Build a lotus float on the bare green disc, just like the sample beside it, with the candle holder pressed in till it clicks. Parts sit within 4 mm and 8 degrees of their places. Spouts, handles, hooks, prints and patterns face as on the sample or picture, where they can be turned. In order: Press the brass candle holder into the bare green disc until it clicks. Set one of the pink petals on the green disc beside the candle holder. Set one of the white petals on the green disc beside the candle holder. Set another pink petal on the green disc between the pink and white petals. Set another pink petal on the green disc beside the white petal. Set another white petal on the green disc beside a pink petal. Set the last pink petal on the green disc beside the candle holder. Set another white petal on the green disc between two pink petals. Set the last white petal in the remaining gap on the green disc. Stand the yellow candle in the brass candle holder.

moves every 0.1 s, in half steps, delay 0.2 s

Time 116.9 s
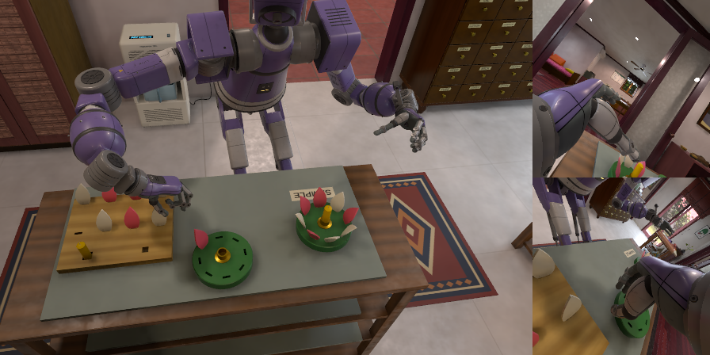C548 R440693399511599488583497556032t515523624i524570625m507570625r490540566e391642455 L593666444426512434442538572096t515512623i521394624m504394625r487393622e582702552

R468506527485466511500
R470506527485464511500
R472504526485464511500
R475504523484466509500
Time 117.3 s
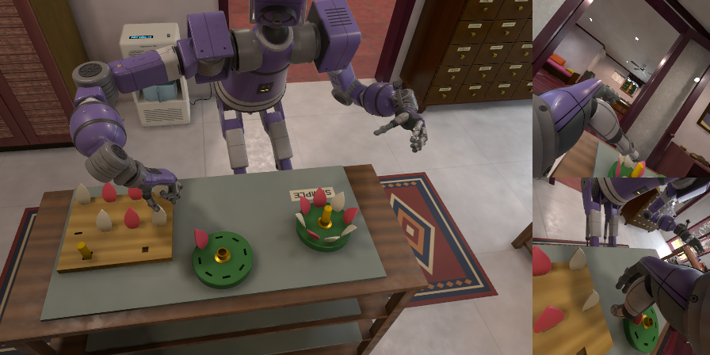C548 R433694405507598480565511575032t515523624i524570625m507570625r490540566e389639460 L593666444426512434442538572096t515512623i521394624m504394625r487393622e582702552

R476504522483466508500
R478504520483466505500
R478504517483464505500
R479504516483464505500
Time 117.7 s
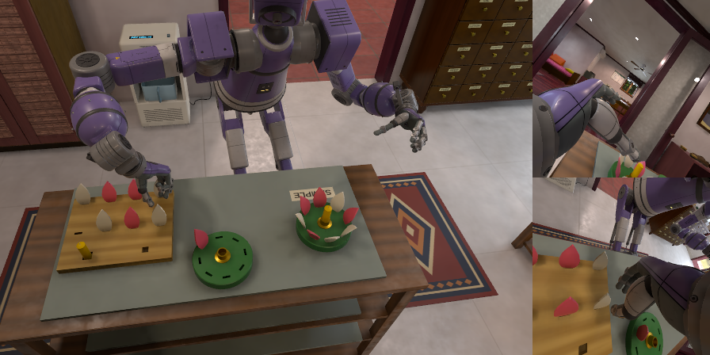C548 R428695409507595470543524587032t515523624i524570625m507570625r490540566e386635466 L593666444426512434442538572096t515512623i521394624m504394625r487393622e582702552

R484504515483466502500
R485504513482466501500
R487502509482464501500
R488504508480464499500
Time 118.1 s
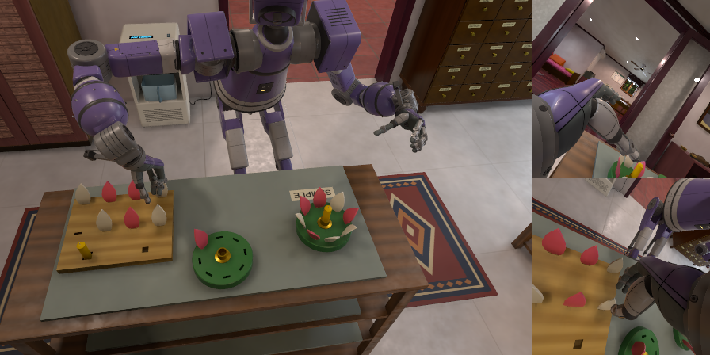C548 R424696412514591460519537591032t515523624i524570625m507570625r490540566e385630472 L593666444426512434442538572096t515512623i521394624m504394625r487393622e582702552

R494512503482466498500e496492522
R497520497483468496500
R500524494489474497500
R502522496493482498500
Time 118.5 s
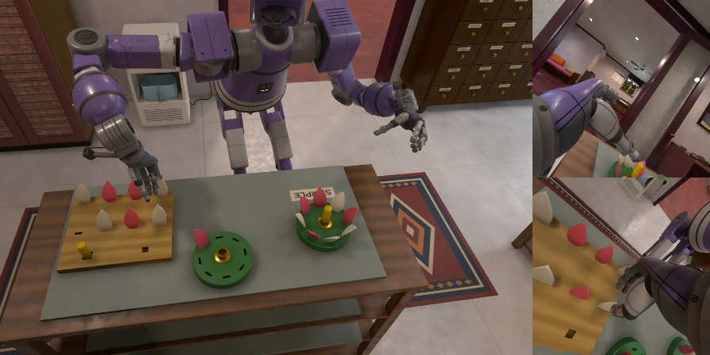C548 R423698413527584454496549587032t515523624i524570625m507570625r490540566e384627477 L593666444426512434442538572096t515512623i521394624m504394625r487393622e582702552

R502512496496492498500
R501504499
hold
R500500500
